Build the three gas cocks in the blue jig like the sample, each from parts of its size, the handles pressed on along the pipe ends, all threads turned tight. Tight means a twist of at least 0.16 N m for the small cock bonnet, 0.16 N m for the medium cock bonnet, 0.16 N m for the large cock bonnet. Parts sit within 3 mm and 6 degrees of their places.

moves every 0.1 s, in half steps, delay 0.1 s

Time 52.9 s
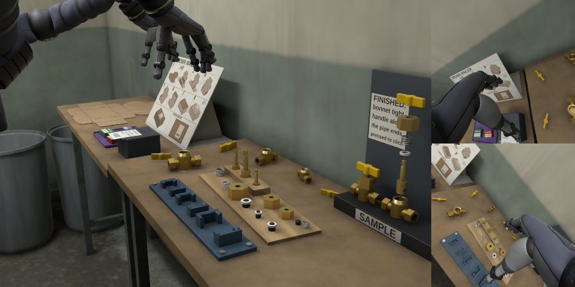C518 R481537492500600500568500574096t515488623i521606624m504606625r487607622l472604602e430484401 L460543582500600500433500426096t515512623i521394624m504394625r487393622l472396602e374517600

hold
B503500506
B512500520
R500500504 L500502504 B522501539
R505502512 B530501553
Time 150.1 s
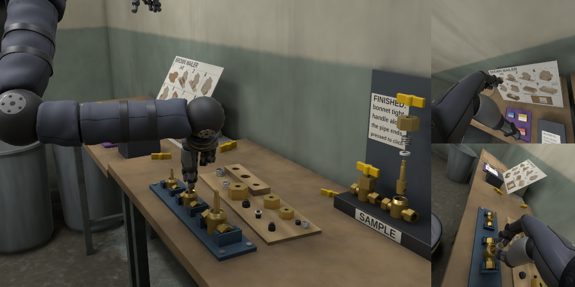C518 R485595482493598518491482598010t515532624i524557625m507557626r490542557l479541552e418548438 L447508623500600500452500412096t515512623i521394624m504394625r487393622l472396602e359482620

R498502504t501507498i499498499r500500501l500500501
R498502504494500498500
R498504504486500493500
R498504502481500491500
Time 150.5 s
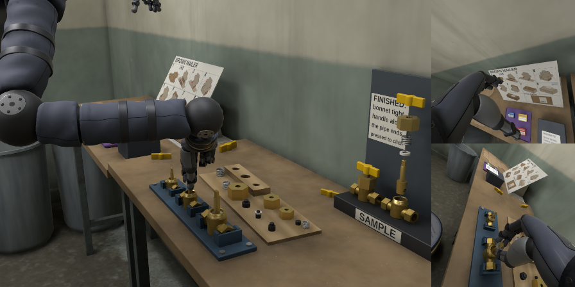C518 R485595483493598516491483598010t515532624i524558625m507557626r490542558l478541553e418548438 L447508623500600500452500412096t515512623i521394624m504394625r487393622l472396602e359482620

R498504500486502493500
R498508500492500494500
R500514500
R500512500
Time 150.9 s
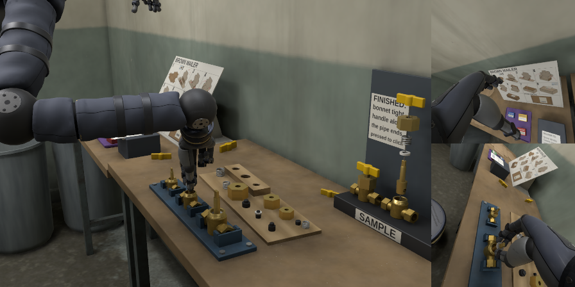C518 R485596483499600506491494599010t515532624i524558625m507557626r490542558l478541553e416547437 L447508623500600500452500412096t515512623i521394624m504394625r487393622l472396602e359482620

hold
R500502500
hold
hold
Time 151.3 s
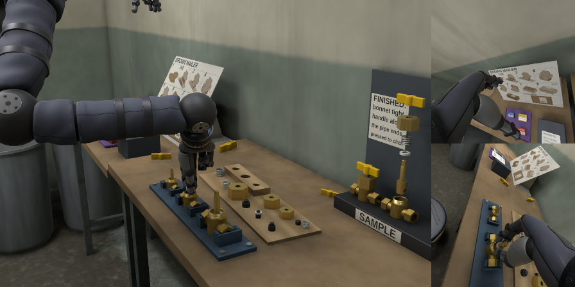C518 R485599483499600506491494599010t515532624i524558625m507557626r490542558l478541553e416547437 L447508623500600500452500412096t515512623i521394624m504394625r487393622l472396602e359482620

Rt500504500i500499500m500497499
Rt501500500i500500501m500499500
Rt500499500i500502500m500502500
Rt500498500i500503500m500503500
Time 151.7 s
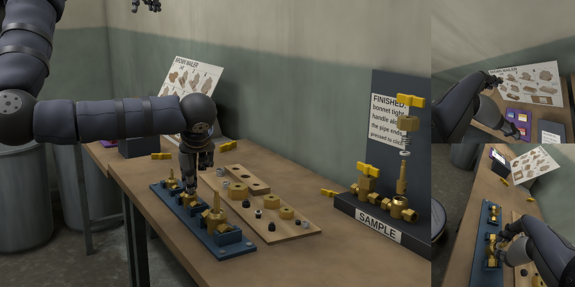C518 R485599483499600506491494599012t516531625i524558626m507558627r490542558l478541553e416547437 L447508623500600500452500412096t515512623i521394624m504394625r487393622l472396602e359482620

Rt499497499i500504499m500504499
Rt500493500i500508500m500511500r500500502l500500501
Ri500508500m500510499r500498503l500499504
Rt500497500r500498504
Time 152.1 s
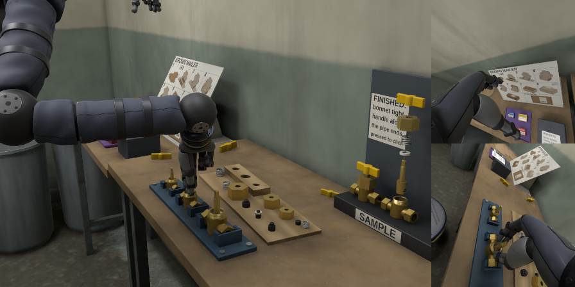C518 R485599483499600506491494599024t515526625i524565625m507566626r490542560l478541554e416547437 L447508623500600500452500412096t515512623i521394624m504394625r487393622l472396602e359482620

Rm500502499r500498504l500500503
Rl500500502
Rr500500502
Rr500500502
R500490500l501500501
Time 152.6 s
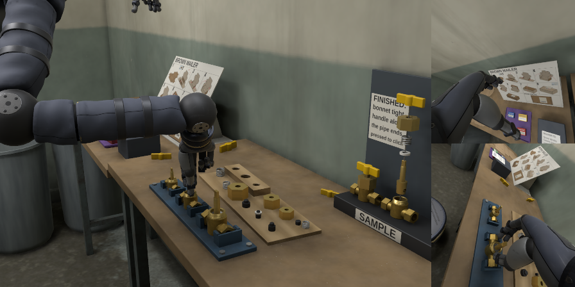C518 R485599483499600506491494599030t515525624i524569625m507570625r490540564l478540558e416547437 L447508623500600500452500412096t515512623i521394624m504394625r487393622l472396602e359482620

R500472500l501499501
R498458498
R498452500l500499501
R512460495500494500500
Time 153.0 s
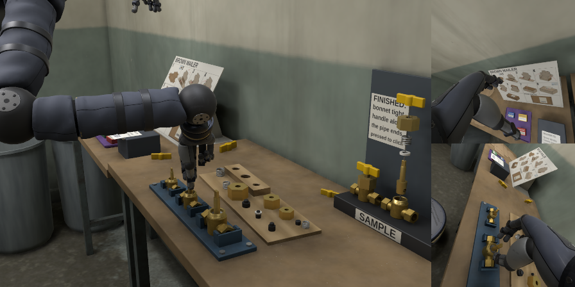C518 R485593482500600505490495599030t515525624i524569625m507570625r490540566l479539559e416546436 L447508623500600500452500412096t515512623i521394624m504394625r487393622l472396602e359482620

R531476488500484502500
R555498479500474502500
R575522474500464500500
R585536471500458500500
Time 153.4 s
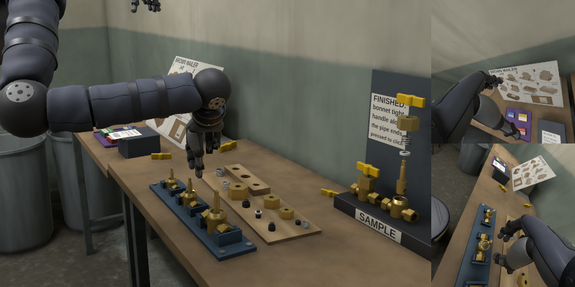C518 R491588480498600505479494598030t515525624i524569625m507570625r490540566l479539560e426543434 L447508623500600500452500412096t515512623i521394624m504394625r487393622l472396602e359482620

R584538469500458500500
R580536469498460498500
R575536472498460498500
R565530474500466498500
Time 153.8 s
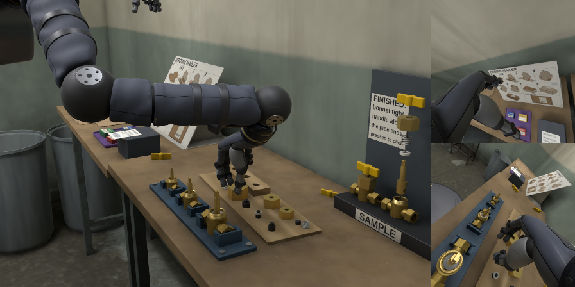C518 R507595475497600505454494588030t515525624i524569625m507570625r490540566l479539560e451538440 L447508623500600500452500412096t515512623i521394624m504394625r487393622l472396602e359482620

R549522479500476498500
R529512486498486498500
R512504493498494500500
hold
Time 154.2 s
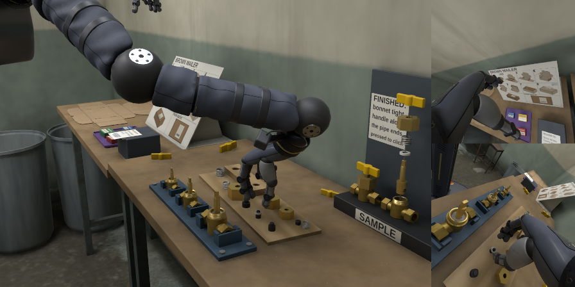C518 R521601470496600504434494575030t515525624i524569625m507570625r490540566l479539560e467533450 L447508623500600500452500412096t515512623i521394624m504394625r487393622l472396602e359482620

hold
hold
R498514500
R498528502
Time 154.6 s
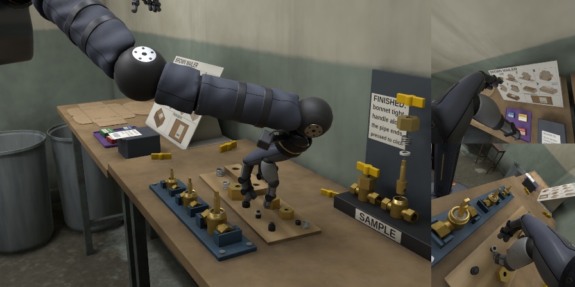C518 R521601470496600504434495575030t515525624i524569625m507570625r490540566l479539560e468532450 L447508623500600500452500412096t515512623i521394624m504394625r487393622l472396602e359482620

R498532502
R496528500
R496518500
hold
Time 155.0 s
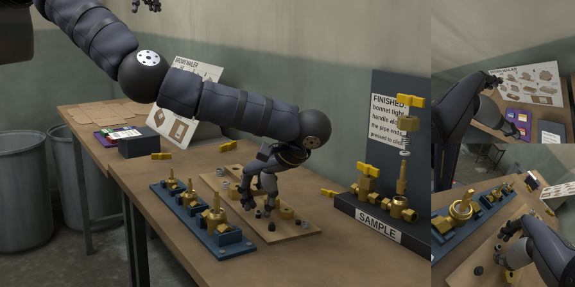C518 R520607470496600504434494575030t515525624i524569625m507570625r490540566l479539560e469534453 L447508623500600500452500412096t515512623i521394624m504394625r487393622l472396602e359482620

hold
hold
Rt500505500i500495500m500495500
hold
Rt500505500i500495500m500495500
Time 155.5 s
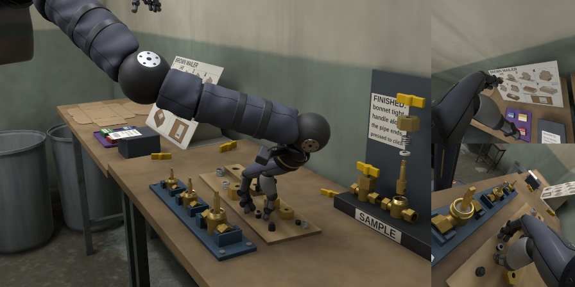C518 R520608470496600504434495575028t515526624i524568625m507569625r490540566l479539560e469535454 L447508623500600500452500412096t515512623i521394624m504394625r487393622l472396602e359482620

Rt500504500i499495500m500495500
Rt500504500i500495500m500495500
Rt500504500i500494500m500495500
Rt499504500i500494500m500495500
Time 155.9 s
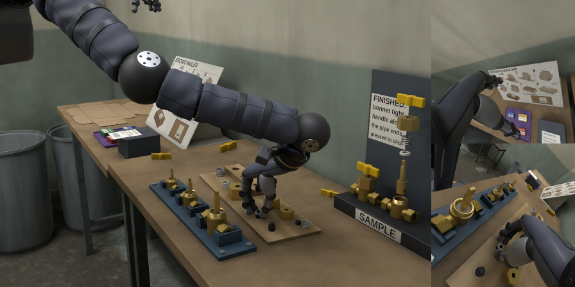C518 R520608470496600504434495575015t516532624i524561626m507562625r490540566l479539560e469535454 L447508623500600500452500412096t515512623i521394624m504394625r487393622l472396602e359482620

Rt499504500i500494500m500495500
Rt499500500i500494500m500499500
Rt500502499i500498499m500499499
Rt501507498i499498499m499497499r500501499l500500499
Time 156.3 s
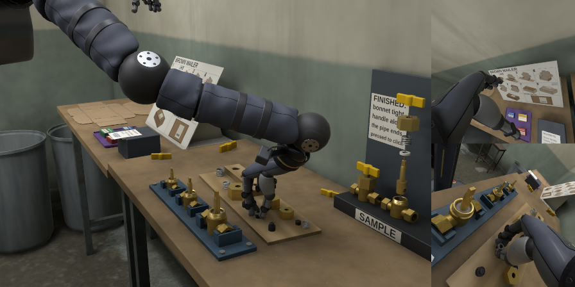C518 R520608470496600504434495575008t515533625i524555626m507558626r490540566l479539560e469535454 L447508623500600500452500412096t515512623i521394624m504394625r487393622l472396602e359482620

Rt501510497m499496498r500500497l501500497
R500492500t501508498
R500476500i499497499r500500497
R490462509500502498500r500500497l500500497
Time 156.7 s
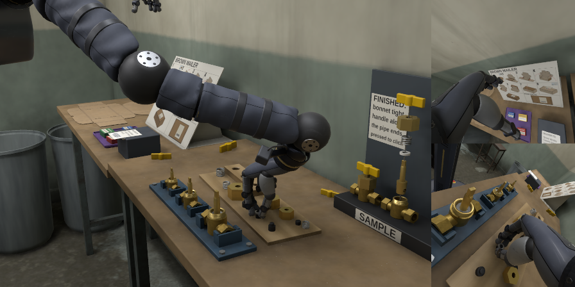C518 R520608470496600504434495575006t515535624i524555626m506557625r490540563l479539557e469534453 L447508623500600500452500412096t515512623i521394624m504394625r487393622l472396602e359482620

R475458521500506498500
R454462535498510498500
R435472550496516496500t500507498i499495498r500501498l500501499
R423480560496520496500t500506498i499496498
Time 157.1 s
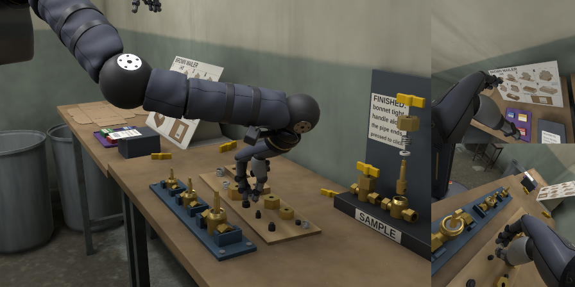C518 R515599474498600503437496578006t515535624i524555626m506557625r491540561l479539555e460535445 L447508623500600500452500412096t515512623i521394624m504394625r487393622l472396602e359482620

R421482564496520496500t501507498i499496498l500501499
R424482566498518496500t501508498m500496499r499501498l500501498
R424482566498518496500t501509498i499496499
R422482566496520498500
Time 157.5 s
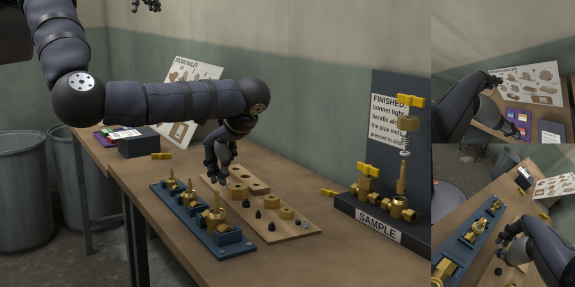C518 R499595487502600499449502586006t515535624i524555625m506557625r490541559l478540553e442541438 L447508623500600500452500412096t515512623i521394624m504394625r487393622l472396602e359482620

R421482564496520498500t501507498m500497499r500501499l500501499
R423484562496518496500t501505498
R427484562496518496500r500501500l501500500
R441494549498516498500r500500501l501500501
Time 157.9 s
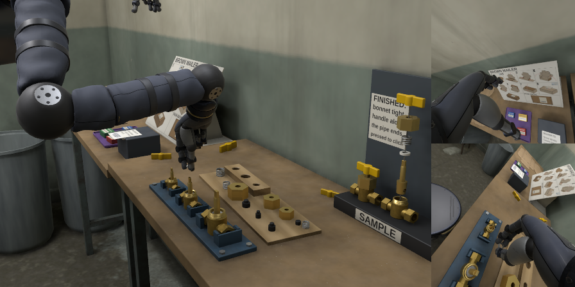C518 R481592500504600495462506592006t515536624i524555626m506557626r490542557l478541552e429545437 L447508623500600500452500412096t515512623i521394624m504394625r487393622l472396602e359482620

R462512532498510500500
R483520515
R496512504
hold
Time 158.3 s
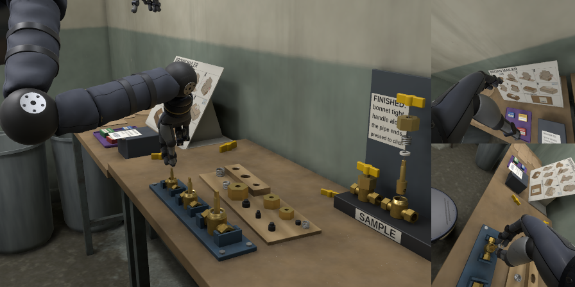C518 R472593508505600492470509595006t515535624i524555626m506557626r490542558l479541553e422548438 L447508623500600500452500412096t515512623i521394624m504394625r487393622l472396602e359482620

hold
hold
R498508500
R496516500
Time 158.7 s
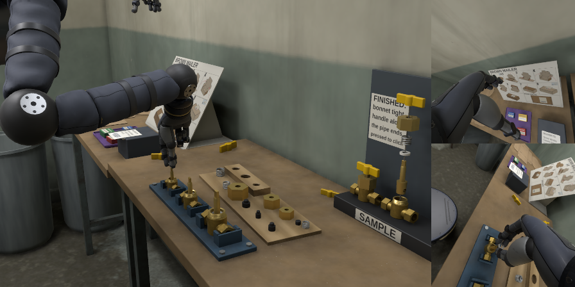C518 R472593508505600493470508595006t515535624i524554626m506557626r490542558l479541553e422548438 L447508623500600500452500412096t515512623i521394624m504394625r487393622l472396602e359482620

R498514500
R500508500
hold
R500502498
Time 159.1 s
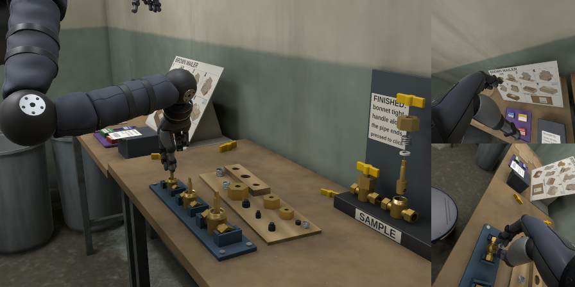C518 R472596508505600492470509595006t515535624i524554626m506557626r490542558l479541553e421548438 L447508623500600500452500412096t515512623i521394624m504394625r487393622l472396602e359482620

R500506500
R498508502
R498508502
R500506500
